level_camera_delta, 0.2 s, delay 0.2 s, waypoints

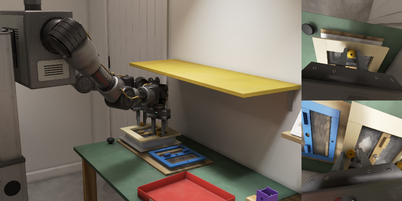R 38 598 1759, -1 100 0, -85 -1 52, 41. L -50 596 1912, -1 100 0, 90 1 44, 25. Base. Camera 1456, 0 24 97, 100 0 0

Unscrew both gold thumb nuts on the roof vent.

R501500500500505500500 L502501499500493499476 B501500500
